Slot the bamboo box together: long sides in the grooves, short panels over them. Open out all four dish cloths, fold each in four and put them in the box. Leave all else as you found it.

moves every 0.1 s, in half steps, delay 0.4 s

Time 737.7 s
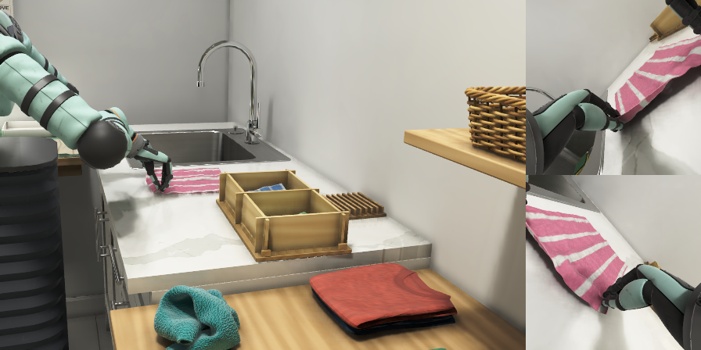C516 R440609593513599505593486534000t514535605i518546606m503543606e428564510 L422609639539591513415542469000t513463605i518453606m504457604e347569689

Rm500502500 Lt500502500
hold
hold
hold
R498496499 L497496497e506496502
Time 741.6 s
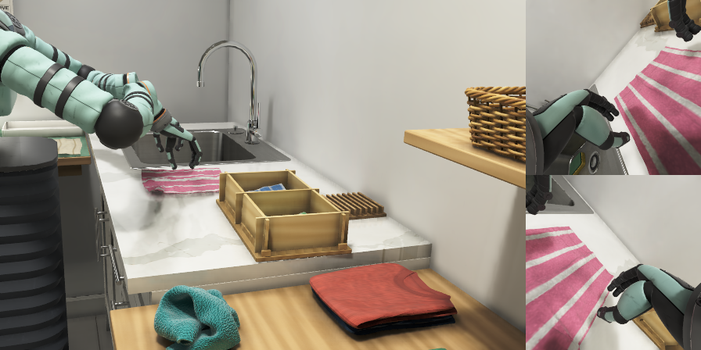C516 R454597600504600501595496532037t512515605i518565606m503564605e434556517 L438597643506600502405506469037t513485604i518435605m503435605e363556690

R504526501 L510526501498502501500
R500524500 L502524499
R496522499 L499522498500502500500
R497518497 L496520499
R498514499 L496514499
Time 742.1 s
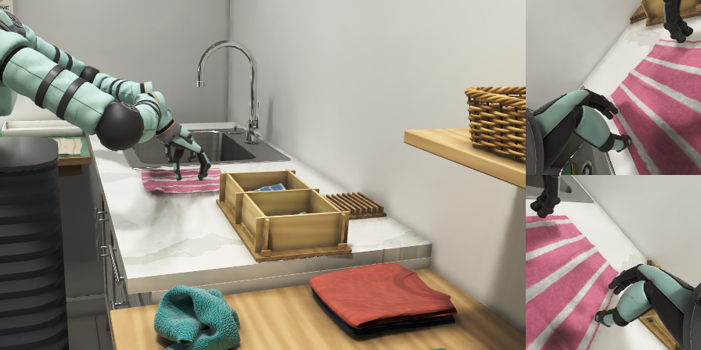C516 R457606601501600500596499528042t512512605i518567606m503566605e433558519 L445605644500600500403500475041t513488604i518434605m503433605e366557687

R498510499 L498508499
R498504499 L500504500
hold
hold
Rt500507500i500495500m500495500 Lt500494500i500505500m500504500
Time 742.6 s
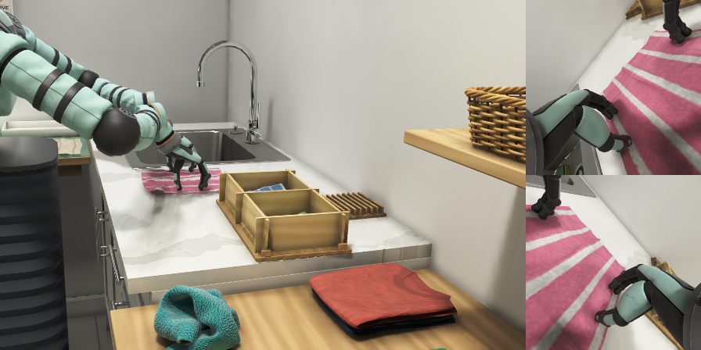C516 R457611601501600500596499528042t512512605i518567606m503566605e432560519 L445611643500600499403500476041t513488604i518434605m503433605e365560686

hold
Ri500494500m500495500 Li500505500m500504500
Rt501506500i500494500m500495500 Lt500496500i500504500m500504500
R501502498t501505500i500494500m500495500 Lt500496500i500504500m500504500
Rt501505500i500494500m500495500 Li500504500m500504500
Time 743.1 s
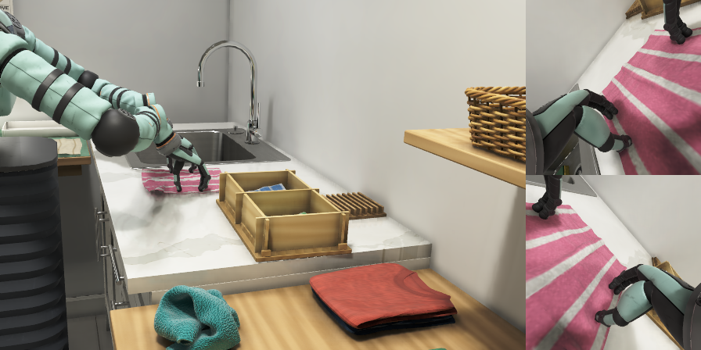C516 R457612601501600500596499528038t512514605i518565606m503564605e432560519 L445612643500600499403500476037t513486604i518436605m503436605e365560686

Rt500506500i500494500m500495500 Lt500496500i500504500m500504500
Rt500506500i500494500m500495500 Lt500496500i500504500m500504500
Rt500506500i500494500m500495500 Lt500496500i500504500m500504500
R498502499500500500500t500507499i500493499m500495500 Lt500496500i500504500m500504501
Rt500507499i500493499m500495500 Lt500495500i500504500m500504500
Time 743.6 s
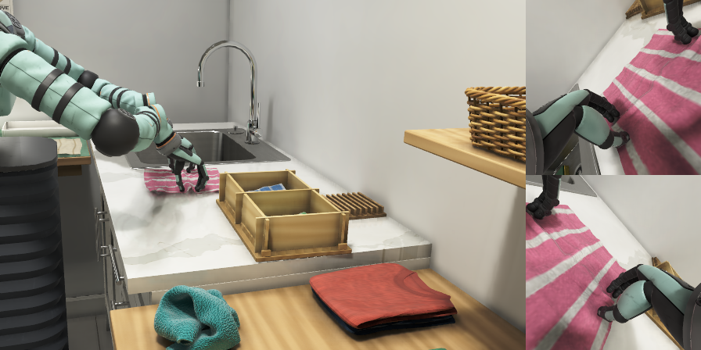C516 R457612601501600500596499528024t513520605i518556606m503556605e432560519 L445612643500600499403500476026t513481604i518442605m504442605e365560686

Rt500506500i500494500m500495500 Li500504500m500504500
Rt500505500i500495500m500495500 Lt500495500i500504500m500505500
Rt500505500i500495500m500495500 Lt500495500i500504500
Rt500506500i500494499m500495500 Lt500495500i500504500m500504500
Rt500506500m500495500 L498502499t500495500i500504500m500504500
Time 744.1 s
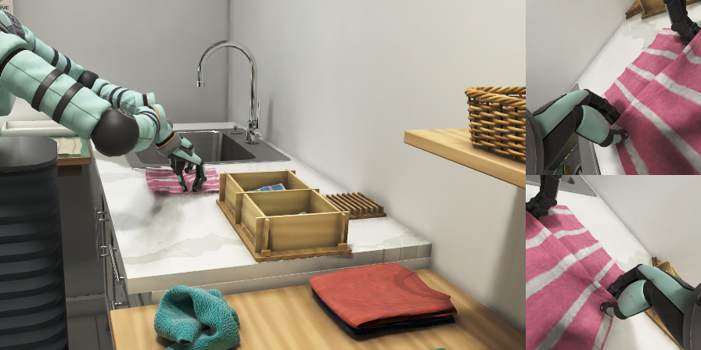C516 R457612601500600500596500528006t512529604i518546605m503548605e432560519 L445612643500600499403500476015t513476605i518448605m504448605e365560686

Rt500502499m500494499 Lt500495500i500505500m500504500
Rt501508498i499495498m500497499 Lt500495500i500505500m500504500
Rt501513496i498492497m501496498 Lt500494500i500505500m500505500
Rt502517495i498491496m501496497 Li500506499m500505500
Lt500498499m500505500
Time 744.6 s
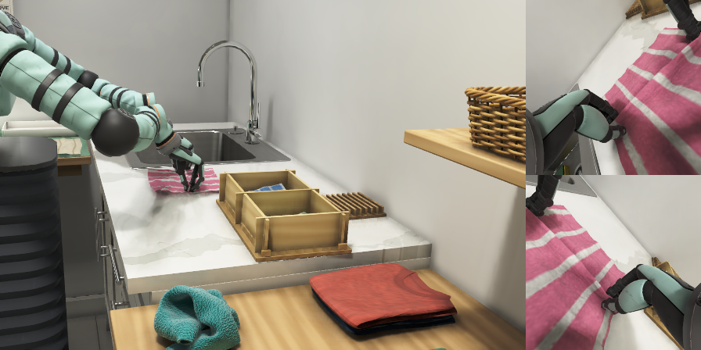C516 R457611601501600500596499528000t512531606i519543606m503543606e432560519 L445612643500600499403500476003t513470605i518454605m504454605e365560686

Lt500492498m500502499
Lt501487496i499507497m500503498
Lt501483495i498509497m500504498
hold
Lm501504498
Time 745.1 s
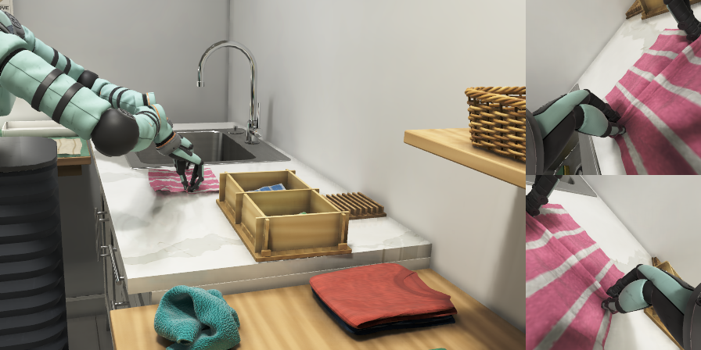C516 R457612601500600500596499528000t512532606i517543606m503543606e432560519 L445611643500600499403500476000t513470606i519457606m503458606e365560686

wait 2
R501498498 L498498499
R500494500 L498494499
R500486500 L500488500
R496480499 L498480499e505486506
R496476499 L496474499
R498470499 L497470497
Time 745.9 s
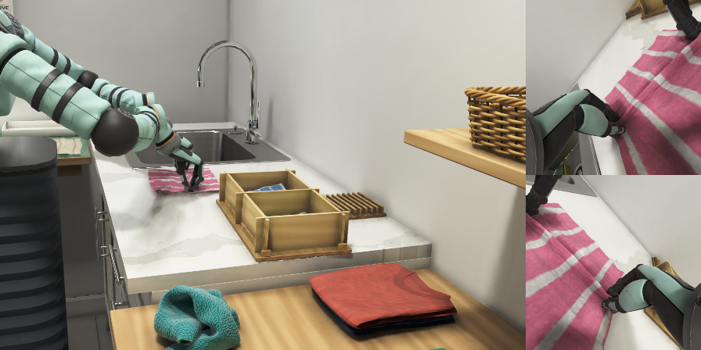C516 R457611601500600500596500528000t512532606i517543606m503543606e432560519 L445611643500600499403500476000t513468606i517457606m504457606e365560686

R499466498 L498466499
R500464500e512482501 L501462502501500498500
R502462501501500498500 L502462501
R504460501 L504460501
R508454502501500498500 L508454502501500498500
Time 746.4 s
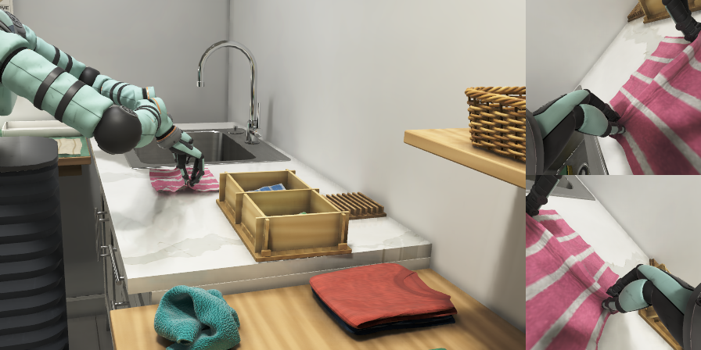C516 R457606601501600500596499528000t512532606i517543606m503543606e433558519 L445606643500600499403500476000t513468606i517456606m504457606e366556688

R512450503 L511452505
R515450505501500498500 L515450506501498498500
R517450505501500496500 L517448507501498496500
R517450505501500496500 L519450508501500496500
R519450506501500496500 L519452508501500496500
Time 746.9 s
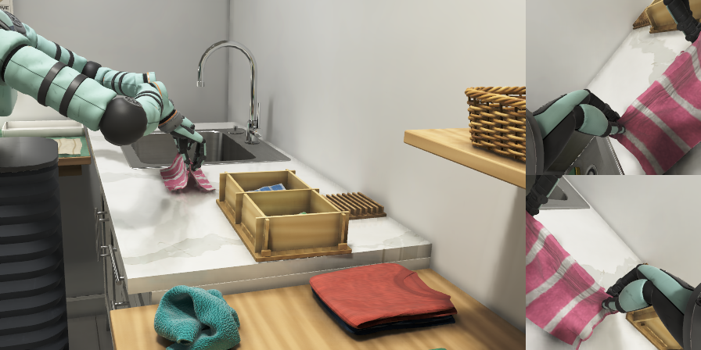C516 R459595602502600501596498528000t512532606i517543606m503543606e436553519 L447595644502600500403502476000t513468606i517456606m504457606e368551690

R521458506501500496500 L521458508501500496500
R524464509502500494500 L524466509502500494500
R526470510502500494500 L526468510502500494500
R527472508502500494500 L526472510502500494500
R521478506502500494500 L521478506
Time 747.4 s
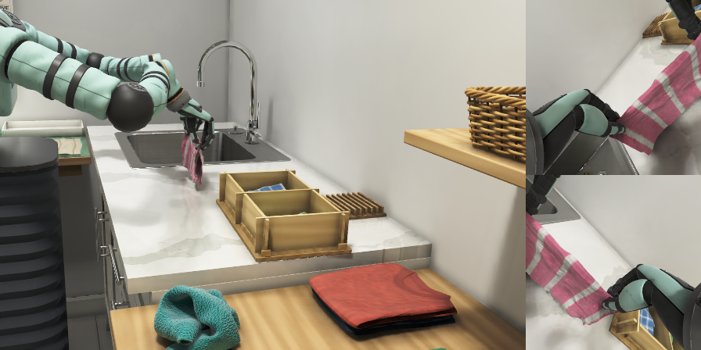C516 R465582603505600502596495528000t512532606i517543606m503543606e439546521 L453582647505600500403505475000t513468606i517456606m504457606e372545690

R513482504 L513482504503500497500
R506488502 L506490502
hold
hold
hold
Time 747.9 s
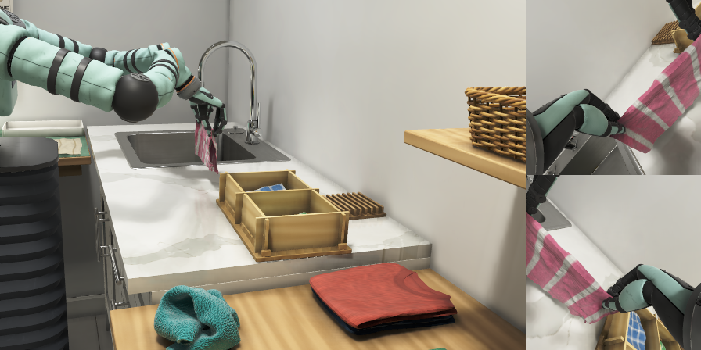C516 R472575606509600503596490528000t512532606i517543606m503543606e440543524 L460575649509600501403509475000t513468606i517456606m504457606e375542689

hold
L498496499
hold
hold
hold
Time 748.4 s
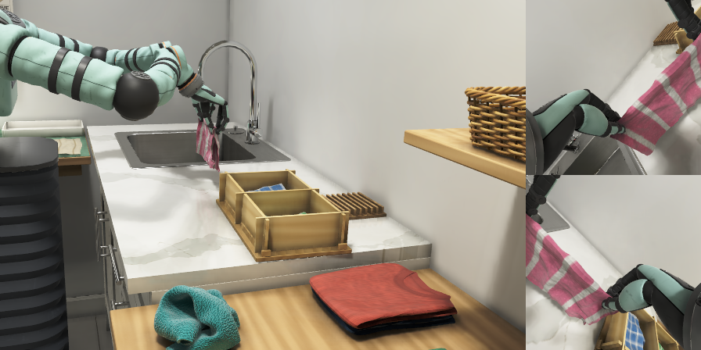C516 R473574606510599503596490528000t512532606i517543606m503543606e440543524 L461575649509600502404510475000t513468606i517456606m504457606e375542689

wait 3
R501504498501500496500 L500504500501500498500
R504512501502500494500 L504512501502500494500
R508518502502500492500 L508520502502500492500
R510524503503500490500 L509526505503500490500
R507528504503500488500e496512499 L505526504501500488500
